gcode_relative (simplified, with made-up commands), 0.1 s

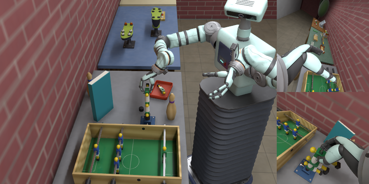R 535 -30 236, 11 30 -95, 92 -39 -2, 19, tips 12 24 104, 20 55 105, 6 55 105. L 441 386 534, 91 -33 -27, -25 -93 29, 81, tips 13 10 103, 18 -89 104, 3 -89 105. Base. Camera 958 1154 1185, -24 -76 -60, -95 32 -3

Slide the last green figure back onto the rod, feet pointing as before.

T1 G91 G1 X0.0 Y0.0 Z0.0 A0.0 B0.0 C0.0 S20.1
